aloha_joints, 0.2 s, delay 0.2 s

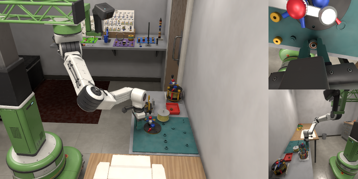R joints 63 76 -124 122 58 -71 42, 718 -56 31, 0 0 -100, 45 -90 0, 20. Torso joints 491. Base. Camera 784 -1064 897, -8 86 -51, 100 10 1
[1.106, 1.328, -2.164, 2.134, 1.020, -1.236, 0.736, 0.22, 0.491, 0.000, 0.000, 0.000]

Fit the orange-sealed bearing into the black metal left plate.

[1.116, 1.470, -2.013, 2.282, 1.194, -1.314, 0.777, 0.00, 0.492, 0.000, 0.000, 0.000]
